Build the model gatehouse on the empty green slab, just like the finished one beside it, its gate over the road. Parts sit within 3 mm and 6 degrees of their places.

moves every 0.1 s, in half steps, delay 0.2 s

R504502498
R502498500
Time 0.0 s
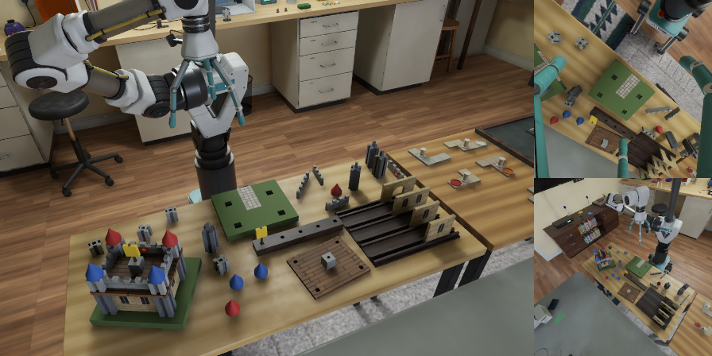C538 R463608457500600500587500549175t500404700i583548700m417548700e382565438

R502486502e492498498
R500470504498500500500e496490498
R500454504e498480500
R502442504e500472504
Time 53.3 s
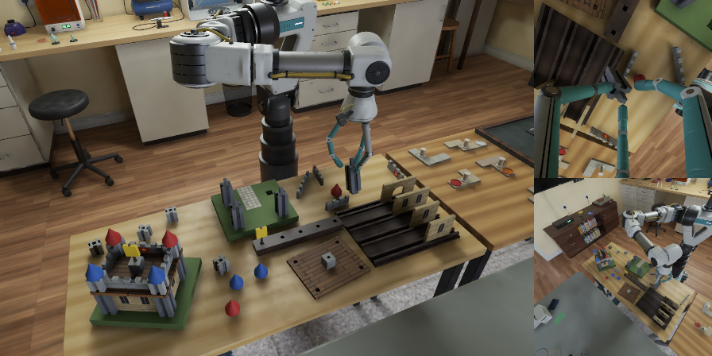C538 R555642443499600501466499594037t500477698i522513699m478512700e470567432

R624506475498498498500
R613512476
R599522479
R579536482
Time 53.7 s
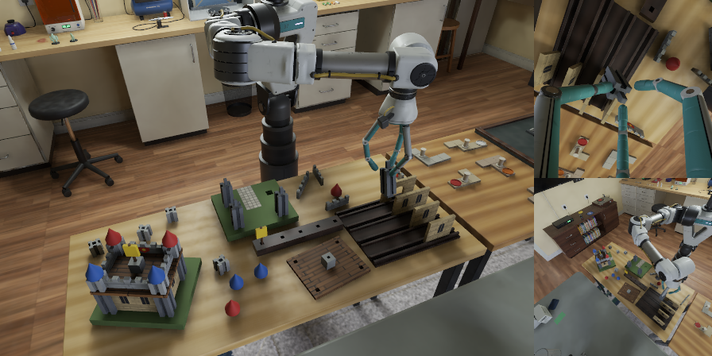C538 R577642438499600501466499594037t500477698i522513699m478512700e490567434

R559548487
R535554490
R518548493t500499500m499501500
R508534496t500497501i501500500
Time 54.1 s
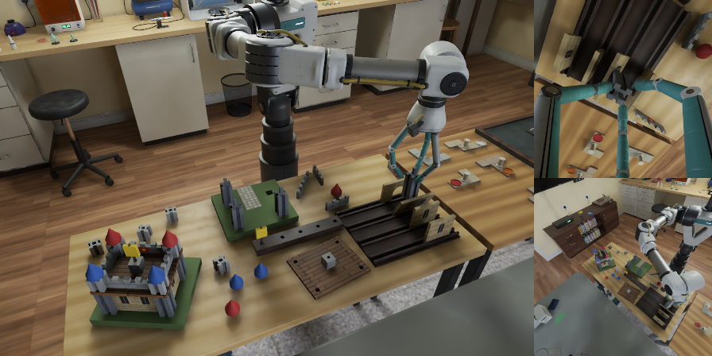C538 R591647436500600501465499594037t500477698i522513699m478512700e505571437

hold
Rt500497501
hold
hold
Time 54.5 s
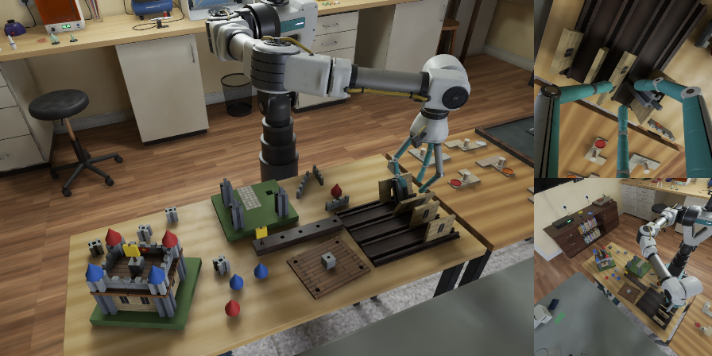C538 R593653435500600500465500594039t500475699i523513699m477513700e506574438

R502500498500470500500t500503500i497499500m503499500
R504496496502440500500t500504499i495497499m506497498
R504494494502418500500t500502500i499499500m502499500
R506496492502412500500t500502499i497498499m503498499
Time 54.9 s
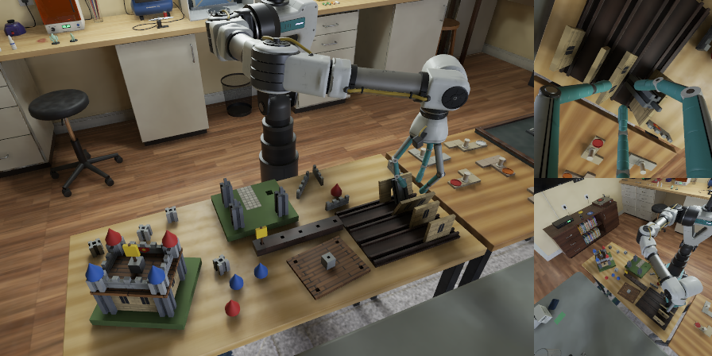C538 R593653435500600500457500590038t500475699i522513699m478513700e506574438

R506498492502410500500t500506499i493496498m507496498
R506498492502410500500t500501500i499499500m502499500
R505500490502410500500t500498501i503502501m497501501
R505500490502410500500i505503502
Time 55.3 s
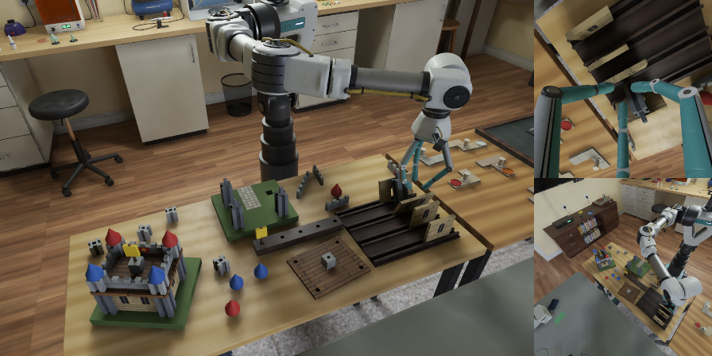C538 R594651434500600501418499557025t500480698i516509698m485509698e507575438

R507502490504410500500
R507502490504410498500
R507504490504410498500
R507504490502410498500
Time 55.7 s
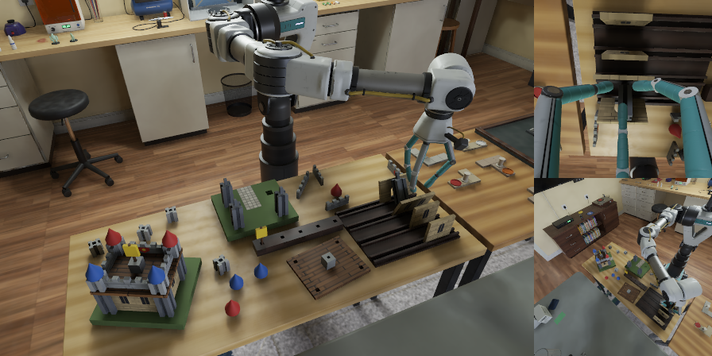C538 R594651433499600503400499507034t500477699i520511699m480511699e508576438

R507504490502410498500
R507504490504410498500e494490500
R507504490504410496500e492492498
R507502490504410496500
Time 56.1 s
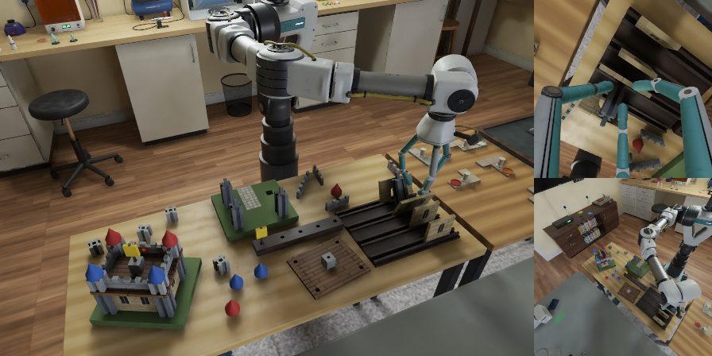C538 R594651431498600504411500455034t500477699i520512699m480511699e509577439

R507502490504410496500
R507504490504410496500
R505504490504410496500
R505504490504410496500
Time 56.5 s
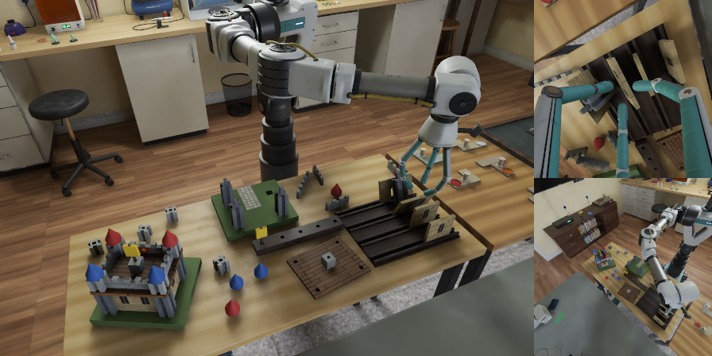C538 R595651430498600506446504416034t500477699i520512699m480511699e510578439

R507504488504410496500
R507508488504412494500
R507514490504418494500
R504518494502432496500
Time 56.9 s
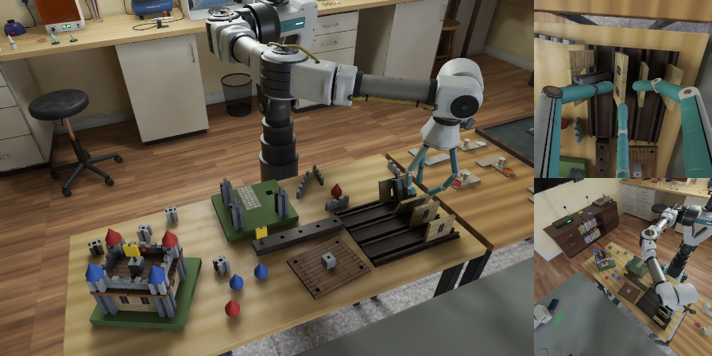C538 R595651429497600507497507400034t500477699i520512699m480511699e511579440

R504516496502456498500
hold
R504506498500492500500
hold
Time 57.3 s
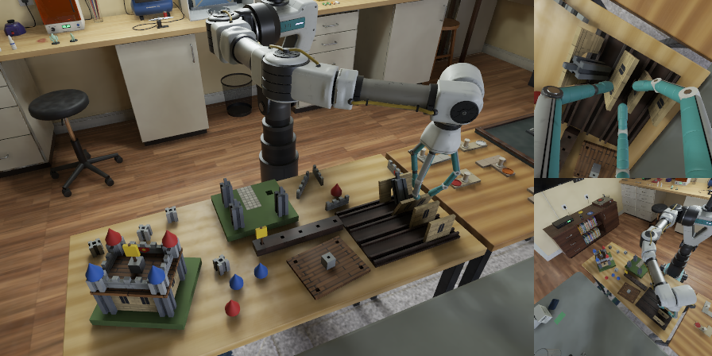C538 R595653428497600507533508406034t500477699i520512699m480511699e512580440

hold
hold
R504516500i499500500m501500500
R504528500t500505499i493496498m506497498
R502538502t500502500i498499500m502499500
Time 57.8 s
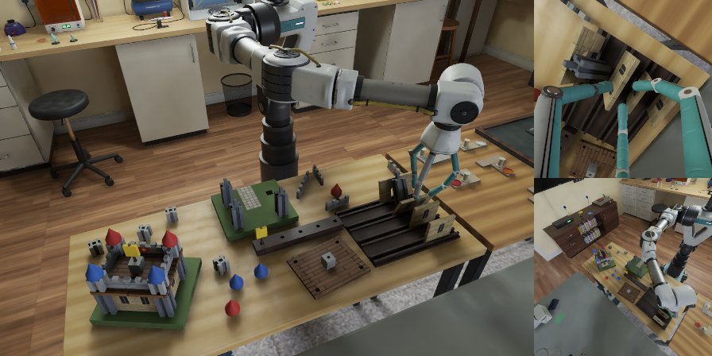C538 R595653428497600507535508407034t500477699i520512699m480511699e512581440

R502538500t500502500i498499500m502499500
R502532500t500505499i494497499m506497499
R504526500t500501500i499499500m501500500
R504518500t500505499i494496498m506497498
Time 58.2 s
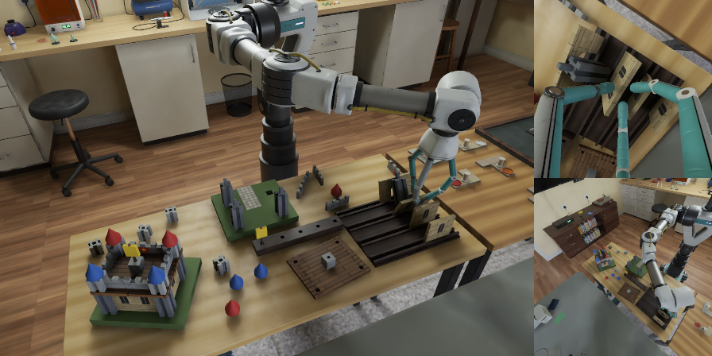C538 R595658428497600507535508406028t500479699i517510699m483510699e512583440

Rt500497501i504502501m496502501
Rt500498501
hold
Rm498501501
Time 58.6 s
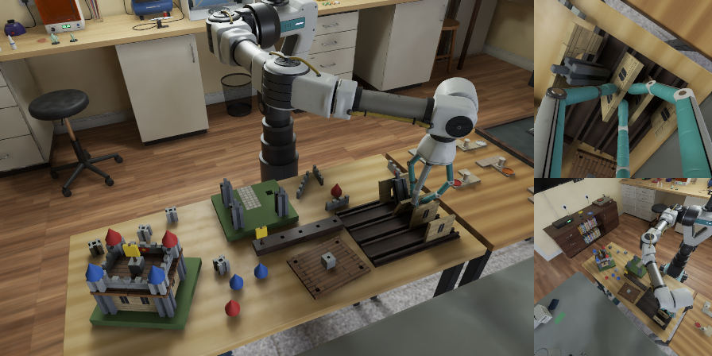C538 R595661429497600507535508406018t500483698i513507698m487508698e512585440

hold
Rt500505500i496498500m503498500
Rm504498500
Rt500505500m504498500
Rt500505500i496498500m504498500
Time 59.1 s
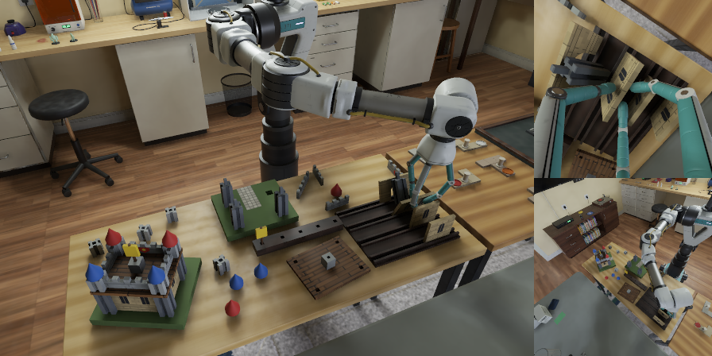C538 R595661429497600507535508406023t500483700i515509699m484509699e512585440

Rt500505500m504498500
Rt500501500i496498500m504498500
Ri496498500m504497500
Ri496497500m504497500
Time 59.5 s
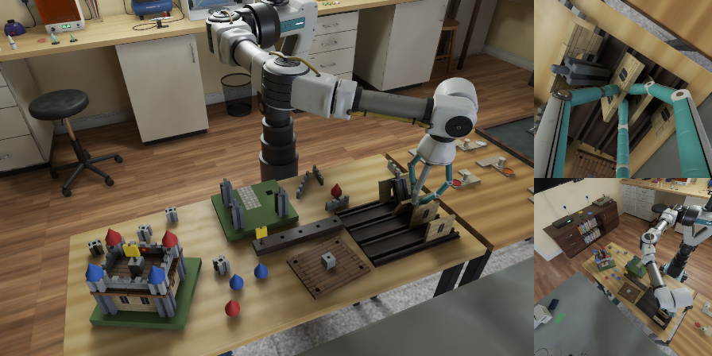C538 R595661429497600507535508406014t500487700i511507699m489507699e512585440

Ri496497500m504497500
Ri496497500m505497500
Ri495497500m505497500
Rt500502499i499499499m501499499
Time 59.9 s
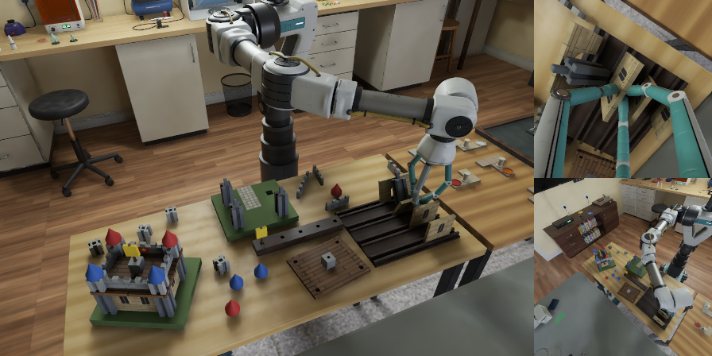C538 R595661429497600507535508406009t500485700i507505700m493505700e512585440

Rt500507498i494496497m505496497
Rt500511496i490493494m510493494
Rt500513495i486491493m514491493
hold
R504494496t500512496
R504480496
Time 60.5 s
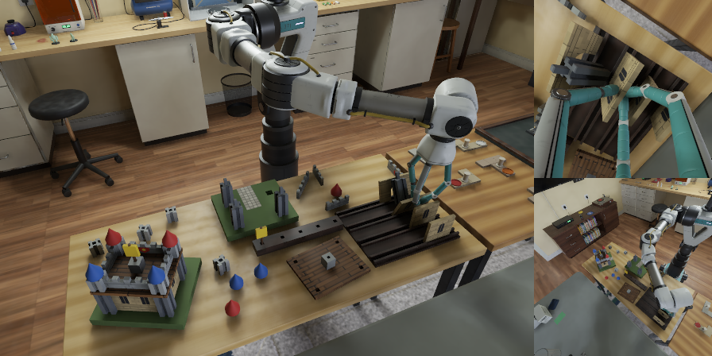C538 R595661429497600507535508406004t500487699i505504699m495504699e512585440

R504462496
R500446496498500500500
R492430498
R480416499496500500500
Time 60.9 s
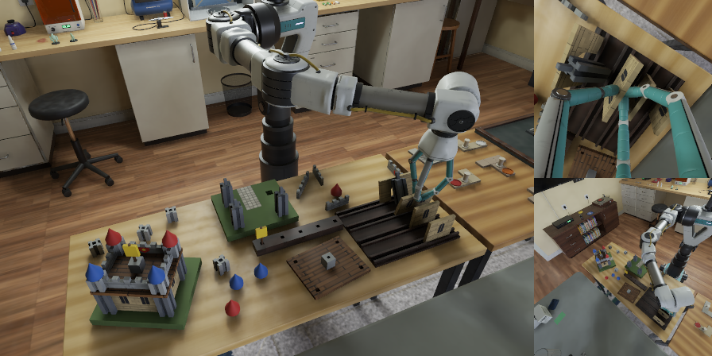C538 R595657428497600507535508406004t500487699i504504699m496504699e512583440

R460410500
R436410499496500502500
R412420497496500502500
R394434498494500502500i488492495
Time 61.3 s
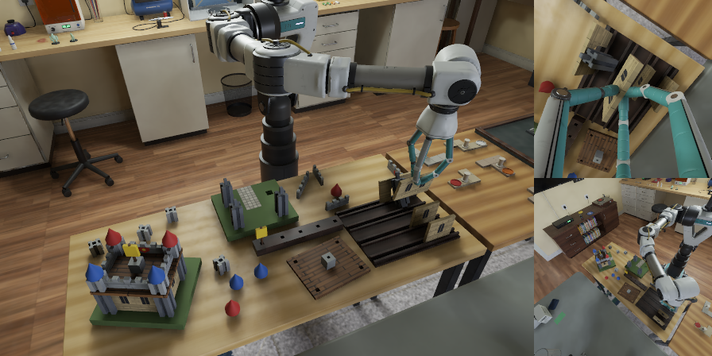C538 R590642428498600505535505406004t500487699i504504699m496504699e507576438

R382452498494500502500e369462477
R376468499494500502500e361466485
R372480499494500502500e358478490
R370490499494500502500e360490497
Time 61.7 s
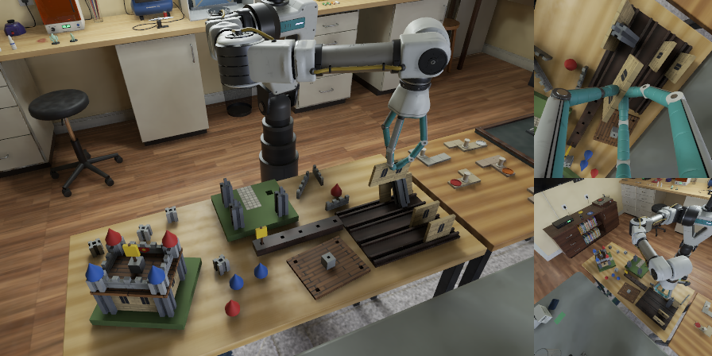C538 R572631428498600500535501406004t500487699i504504699m496504699e490568434

R370496499496500502500e358496504
R370500499496500502500
R370500501494500502500
R370502501494500502500
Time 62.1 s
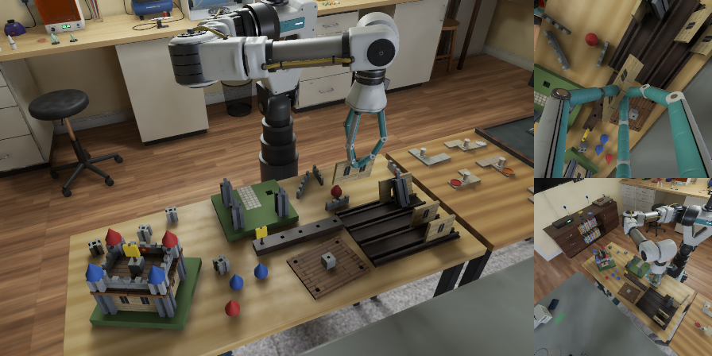C538 R549628427498600496535497406004t500487699i504504699m496504699e467566433

R370502499494500504500
R372504499494500504500
R374502499
R378502499496500502500
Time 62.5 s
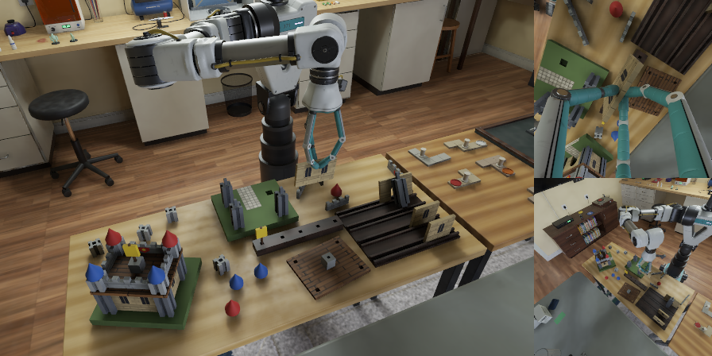C538 R525628427497600492535494406004t500487699i504504699m496504699e444568436

R388504498496500502500e376512565
R400506499496500502500
R420516500
R440530499498500502500
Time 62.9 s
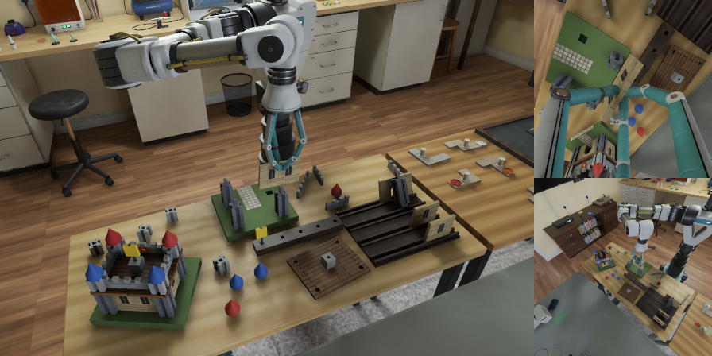C538 R504629427497599489535491407004t500487699i504504699m496504699e424571445

R464540496
R484542497
R496534496
hold
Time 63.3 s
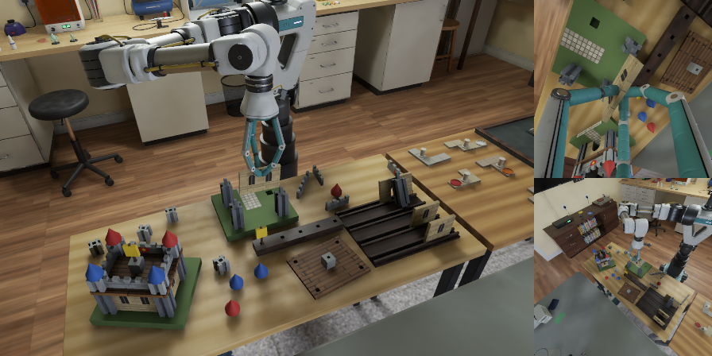C538 R494633427497599488535490407004t500487699i504504699m496504699e413573452

hold
hold
hold
R502504500498500500500
R502508500494498500500
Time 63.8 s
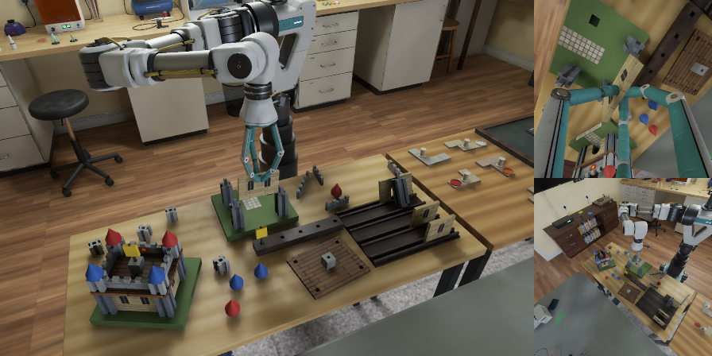C538 R493636427496599488535490407004t500487699i504504699m496504699e412575452

R502510500
R502510500
R502510500498500500500
R502510500
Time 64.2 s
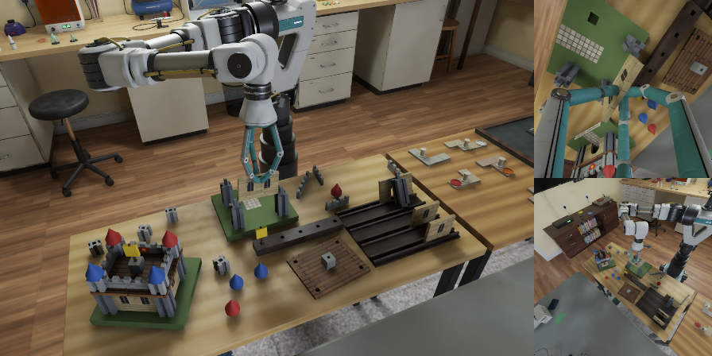C538 R493637427497599485536487407004t500487699i504504699m496504699e411575453

R504508500
R506508500
R506508498
R506508500
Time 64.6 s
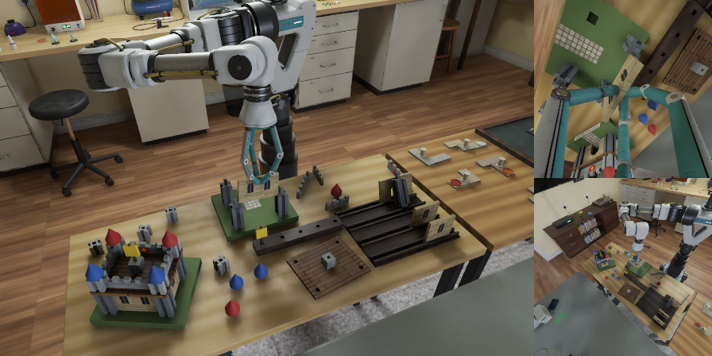C538 R493639427497599484536486408004t500487699i504504699m496504699e411575453

R506508500
R506508500
R504508498
R500510498502500498500
